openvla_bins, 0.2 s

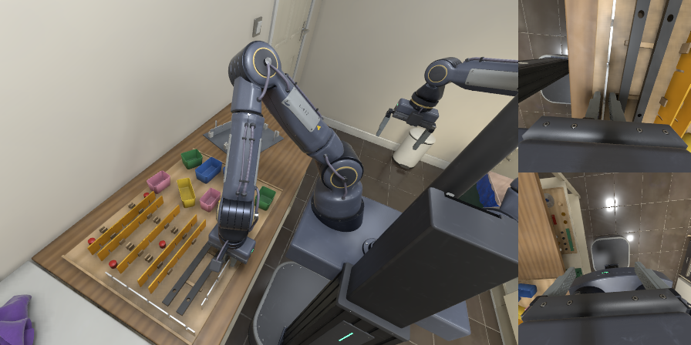R 458 -111 797, -15 70 70, 89 40 -21, 110. L -83 244 673, -15 70 70, -89 -40 21, 15. Base. Camera 695, 15 -70 -70

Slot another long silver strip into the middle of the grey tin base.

128 128 128 128 128 128 255 128 128 128 128 128 128 1 128 128 128
